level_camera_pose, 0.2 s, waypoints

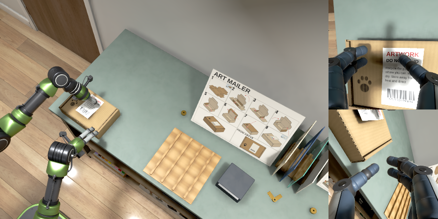R -315 1278 512, 45 52 72, 53 -81 26, 13, tips 0 -16 145, 12 14 147, -12 14 146. L -361 1317 726, 8 93 36, 75 18 -63, 55, tips 0 37 146, 12 -35 147, -12 -36 147. Base. Camera 2207, 0 90 44, 100 0 0
R421819378545552572553419526013t500500500i500500500m500500500 L410829431508593536575518437055t500500500i500500500m500500500 B500500500

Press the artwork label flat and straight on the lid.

R431817368546547575558420515014t500499499 L409832432504592539579521442059t500504501
